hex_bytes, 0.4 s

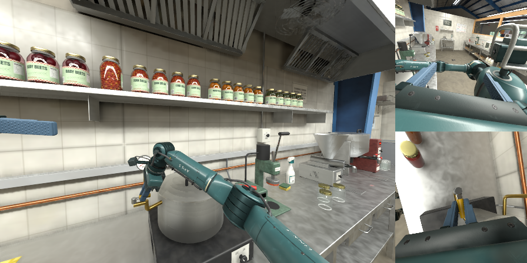R -213 279 503, -44 88 15, -41 -35 84, 15. L -220 12 136, 99 7 10, 9 11 -99, 110. Camera 1483, 0 5 100, 100 0 0

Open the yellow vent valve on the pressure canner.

81E7B67EA76D765A76FFF800800800800800800000
